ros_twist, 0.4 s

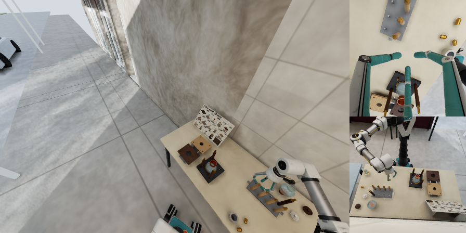R 556 -354 252, -1 1 -100, -86 51 1, 35, tips 0 -24 200, 21 12 200, -20 12 200. Base. Camera 59 31 1150, 61 36 -71, 50 -87 -1

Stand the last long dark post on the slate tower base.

twist: {linear: {x: 0.040, y: -0.230, z: -0.014}, angular: {x: 0.00, y: 0.00, z: 0.00}}
gripper: {position: 0.034}
thumb: {thumb_x: 0.000, thumb_y: 0.000, thumb_z: 0.000}
index: {index_x: 0.000, index_y: 0.000, index_z: 0.000}
middle: {middle_x: 0.000, middle_y: 0.000, middle_z: 0.000}
cmd_vel: {linear: {x: 0.000, y: 0.000}, angular: {z: 0.000}}
